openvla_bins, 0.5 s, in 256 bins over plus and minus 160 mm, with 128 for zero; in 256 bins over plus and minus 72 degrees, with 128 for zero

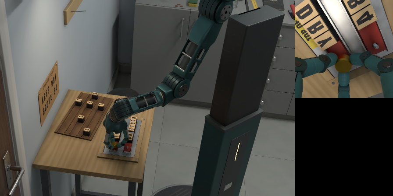R -138 193 1778, -8 81 58, 40 56 -73, 21, tips 0 -20 151, 16 9 152, -15 9 152. Base. Camera 1239, 7 -81 -58

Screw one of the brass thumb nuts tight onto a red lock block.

128 127 127 132 80 93 46 128 122 130 135 132 131 121 132 131 128 128 128
